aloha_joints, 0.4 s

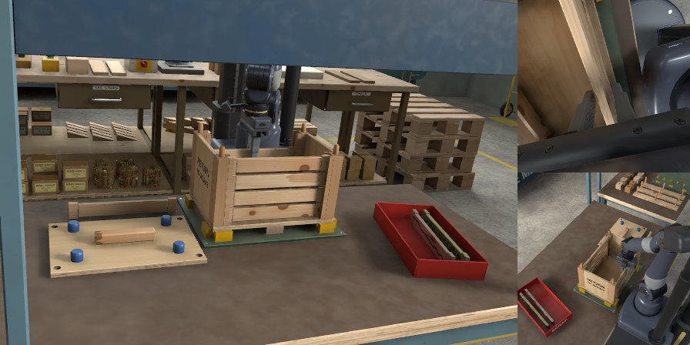R joints 26 3 129 0 49 -116, 255 -92 144, 0 0 -100, -100 -1 0, 27. Torso joints 481. Base. Camera 1649 -642 635, -87 36 -34, 35 93 10
[0.446, 0.044, 2.254, 0.003, 0.848, -2.027, 0.24, 0.481, 0.000, 0.000, 0.000]

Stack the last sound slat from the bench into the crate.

[0.445, -0.103, 2.154, 0.001, 1.094, -2.025, 0.26, 0.481, 0.000, 0.000, 0.000]
